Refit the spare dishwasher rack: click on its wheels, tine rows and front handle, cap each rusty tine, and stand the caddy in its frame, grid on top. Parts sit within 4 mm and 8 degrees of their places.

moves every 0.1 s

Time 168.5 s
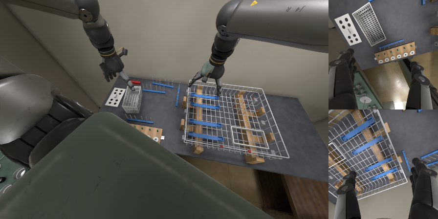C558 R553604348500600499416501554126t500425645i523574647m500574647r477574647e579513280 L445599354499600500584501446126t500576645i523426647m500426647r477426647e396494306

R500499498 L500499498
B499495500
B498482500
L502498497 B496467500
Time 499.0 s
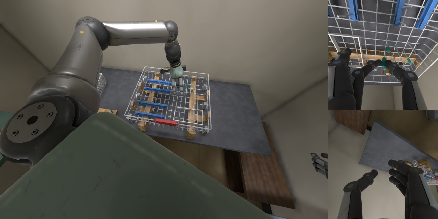C558 R653616266486577563409515461025t500478645i523520647m500521646r477520647e623553157 L526630382524597500511497599005t500512645i523422645m500490646r477413641e441546356

L560506495493490499500e562504503
L556507495493490499500
L548508495494491499500
L537509497495494499500
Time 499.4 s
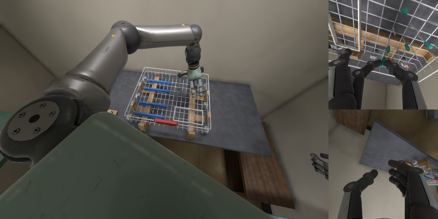C558 R652616266486577563409515461025t500478645i523520647m500521646r477520647e622553156 L551634379525597493496508600005t500512645i523422645m500490646r477413641e467549355

L523509499
L510507500t500492497i500501500m500513494
L502503500
hold
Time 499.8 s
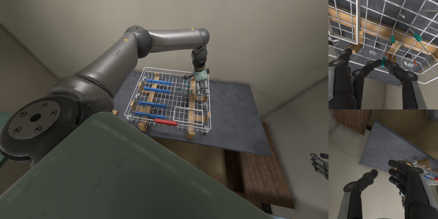C558 R652616266486577563409515461025t500478645i523520647m500521646r477520647e622553156 L558637379526596491494511599005t500512645i523423645m500490646r477413641e475551353

hold
L499499499
hold
hold
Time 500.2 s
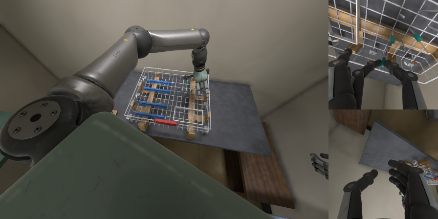C558 R652616266486576563409515461025t500478645i523520647m500521646r477520647e623553156 L559637379526596491494510599005t500512645i523423645m500490646r477413641e475551353

hold
hold
L497499500
L496499500
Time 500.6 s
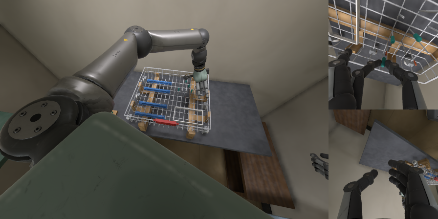C558 R652616266486577563409515461025t500478645i523520647m500521646r477520647e623553156 L558637379526596491494510599005t500512645i523423645m500490646r477413641e475551353

hold
hold
hold
L499501500500499501500
L499503501
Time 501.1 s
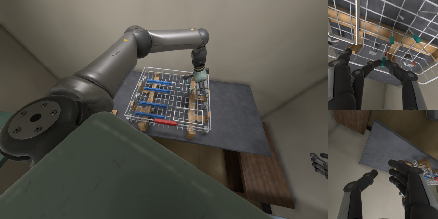C558 R652616266486577563409515461025t500478645i523520647m500521646r477520647e623553156 L558637380525596492494510599005t500512645i523423645m500490646r477413641e475551353

L498505501500500501500
L498505501
hold
hold
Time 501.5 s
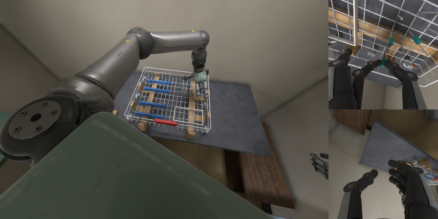C558 R652616266486577563409515461025t500478645i523520647m500521646r477520647e622553156 L558639380524597491494510599005t500512645i523423645m500490646r477413641e476552352

hold
hold
hold
L499500499499500501500
L499501499
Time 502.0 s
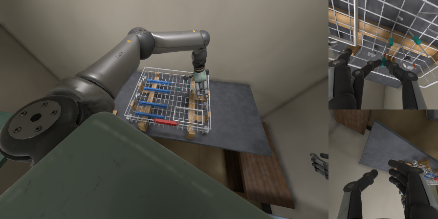C558 R652616266486577563409515461025t500478645i523520647m500521646r477520647e623553156 L558640380523597491494511599005t500512645i523423645m500490646r477413641e477552352

L499502499
L498504499
L498505499
L498505500
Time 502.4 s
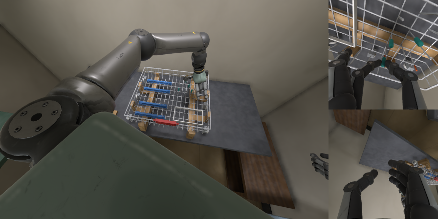C558 R652616266486577563409515461025t500478645i523520647m500521646r477520647e623553156 L558642380523597491494511599005t500512645i523423645m500490646r477413641e478553352

L499504500
L499503499
L499504499
L498504499
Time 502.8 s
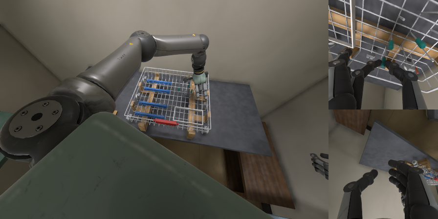C558 R652616266486576563409515461025t500478645i523520647m500521646r477520647e623553156 L558644380523597491494511599005t500512645i523423645m500490646r477413641e478554352

hold
hold
hold
L498500500t500488495i500498499m500519490r500499499
L498502500i500499500m500518491
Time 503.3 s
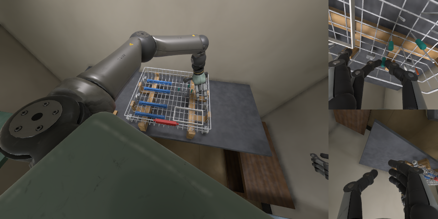C558 R652616266486577563409515461025t500478645i523520647m500521646r477520647e623553156 L558644380523597491494511599004t500512645i523422645m500490646r477413641e478555352

Lt500496499m500506498r500499500
Lt500501500i500501500m500499500
hold
Lt500501500i500501500m500499500r500501501
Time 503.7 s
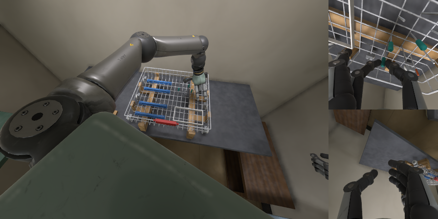C558 R652616266486576563409515461025t500478645i523520647m500521646r477520647e623553156 L558645380523597491494511599007t500513645i523423645m500488646r477412640e478555352

Lt500501500m500499500
Lt500503500m500497500
Lt500504500
Lt500503500i500498500r500499500
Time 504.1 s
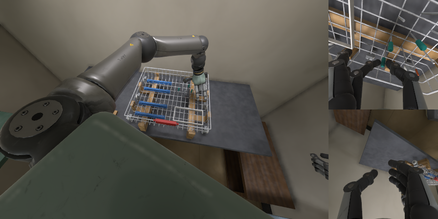C558 R652616266486577563409515461025t500478645i523520647m500521646r477520647e623553156 L558645380523597491494511599012t500515645i523423645m500486646r477413641e478555352

Li500489494r500495496
L499497498i500486492r500489492
L500490497i500484490r500489491
L501483496i500488492
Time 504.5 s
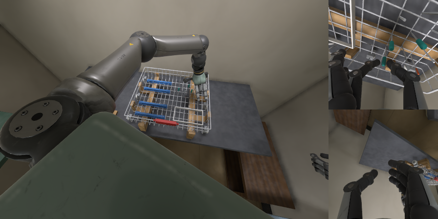C558 R652616266486577563409515461025t500478645i523520647m500521646r477520647e623553156 L558643380523597491494511599014t500517645i523410638m500485646r477407637e478554352

L500487496i500491494r500495496
L499495498i500493495r500496496
Li500494496
Lt500497499i500496497m500501500r500493494
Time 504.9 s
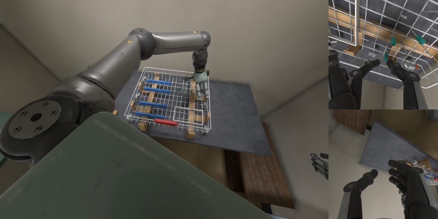C558 R652616266486576563409515461025t500478645i523520647m500521646r477520647e623553157 L559640379523597491494511599014t500517645i523399631m500485646r477405635e478552352

Lt500494499m500504500
Lt500494500
Lm500505500
Lt500496500m500505500
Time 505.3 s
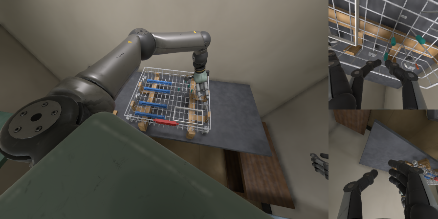C558 R652616266486577563409515461025t500478645i523520647m500521646r477520647e623553156 L559640379523597491494511599006t500512645i523398629m500489646r477400631e478552352

Lt500495500m500505500r500498498
Lt500494500m500505500
Lt500499499m500501499
Lt500494497i500501501m500508496r500499499
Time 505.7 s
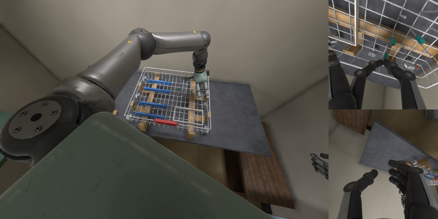C558 R652616266486577563409515461025t500478645i523520647m500521646r477520647e623553156 L559640379523597491494511599000t500509646i523398629m500493647r477400631e478552352

L498502499t500488494i500504503m500517492r500501501
L499504499t500483492i500507506m500524487r500504504
L498506499t500489496i500507506m500516493r500509507
L498509498t500496499i500506505m500505498
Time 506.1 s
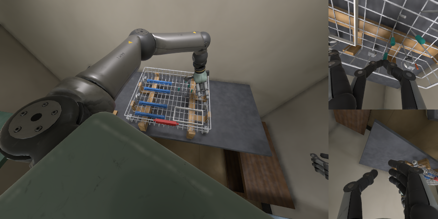C558 R652616266486576563409515461025t500478645i523520647m500521646r477520647e623553157 L559641380524597491493511599000t500507644i523403634m500495646r477404635e478553352

L498511498t500499499i500506505m500503499r500507505
L498513497t500494497i500503502m500511494r500501500
L498515497t500489494m500521488r500499499
L498517496t500490496i500501501m500520490r500501501
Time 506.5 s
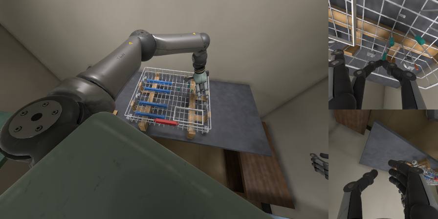C558 R653616266486576563409515461025t500478645i523520647m500521646r477520647e623553157 L560642381524597492493510599000t500505642i523408638m500493646r477409639e479554352

L497517496t500495499i500502502m500514494r500504503
Lt500499501i500501501m500508497r500502501
Li500497497r500496497
Li500495496m500509497
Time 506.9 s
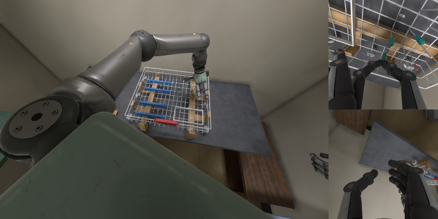C558 R653616266486576563409515461025t500478645i523520647m500521646r477520647e623553158 L560642381525597492493510599000t500505641i523409639m500492646r477411640e479554353

L497514495t500499501i500496497m500508498r500497498
L497505495i500499499m500503499r500503502
L496494495t500501500i500501501m500499500r500505503
L491486495r500504503
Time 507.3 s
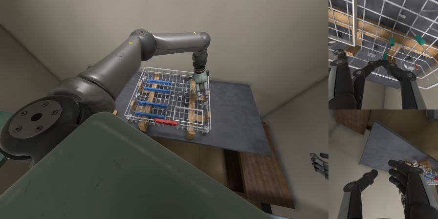C558 R653616266486577563409515461025t500478645i523520647m500521646r477520647e623553157 L559641380523597491494511599000t500507643i523410639m500492646r477410639e478553352

L483479496t500502499i500497498m500497500r500499500
L466476499502498500500t500507501i500493495m500495500r500494496
L451477502505496501500t500512502i500491493m500491500r500494495e450486510
L441480504506494501500t500514502i500492493m500489500
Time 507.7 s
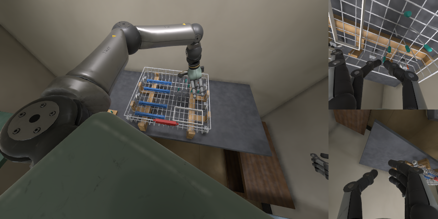C558 R652616266486576563409515461025t500478645i523520647m500521646r477520647e622553156 L546631380523597495490507599007t500511643i523405636m500487646r477407638e461548356

L438484503506494500500t500511502i500493494r500496497
L438488502506494500500t500508501i500496497r500489491
L438490502505494501500
L437492500505494501500i500496496r500493494
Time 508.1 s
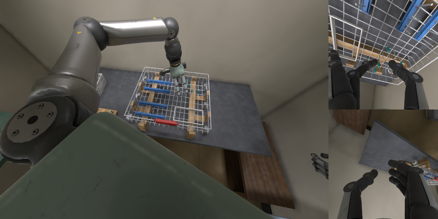C558 R653616266486576563409515461025t500478645i523520647m500521646r477520647e623553156 L519625381522597507481498598026t500522645i523400632m500479646r477400632e434546354

L437493498504495501500r500497497e444496483
L436495496503494501500
L436497495502494501500
L436499494501494501500
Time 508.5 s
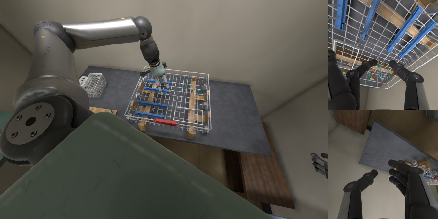C558 R653616266486576563409515461025t500478645i523520647m500521646r477520647e623553157 L492623380521597514473492596027t500523645i523398629m500479646r477398629e409545345

L436501492500494501500
L437503489499494501500
L438505488498494502500
L440509487497494502500
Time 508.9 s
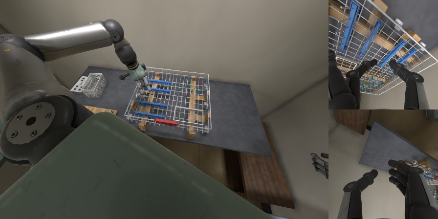C558 R653616266486576563409515461025t500478645i523520647m500521646r477520647e624553157 L464624376518597515464492593027t500523645i523398629m500479646r477397629e389548329

L440512485496494502500
L441515484495494502500
L442518483494494503500
L444522482493493503500
